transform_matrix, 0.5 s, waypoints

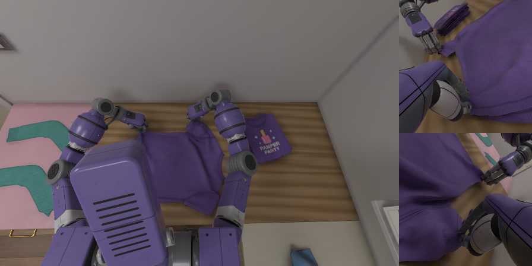R 662 -132 50, 26 1 -97, -23 97 -5, 0, tips 15 45 121, 22 58 125, 4 53 123, -13 53 122. L 602 141 36, 0 -2 -100, -6 100 -2, 0, tips 15 -45 122, 21 -59 126, 4 -52 123, -13 -52 122. Base. Camera 143 -121 903, 46 -3 -89, -1 -100 3
right matrix: -0.938 -0.231 0.258 0.662 -0.237 0.971 0.007 -0.132 -0.252 -0.054 -0.966 0.050; gripper: 0.000; thumb: 0.015 0.045 0.121; index: 0.022 0.058 0.125; middle: 0.004 0.053 0.123; ring: -0.013 0.053 0.122
left matrix: -0.998 -0.061 0.001 0.602 -0.061 0.998 -0.022 0.141 0.001 -0.022 -1.000 0.036; gripper: 0.000; thumb: 0.015 -0.045 0.122; index: 0.021 -0.059 0.126; middle: 0.004 -0.052 0.123; ring: -0.013 -0.052 0.122
base: 0.000 0.000 0.000

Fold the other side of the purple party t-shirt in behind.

right matrix: -0.936 -0.220 0.276 0.665 -0.228 0.974 0.001 -0.131 -0.269 -0.063 -0.961 0.053; thumb: 0.017 0.056 0.117; index: 0.020 0.047 0.121; middle: 0.004 0.051 0.123; ring: -0.013 0.052 0.122
left matrix: -0.998 -0.060 0.001 0.603 -0.060 0.998 -0.022 0.141 0.000 -0.022 -1.000 0.038; thumb: 0.018 -0.057 0.117; index: 0.020 -0.047 0.121; middle: 0.004 -0.051 0.123
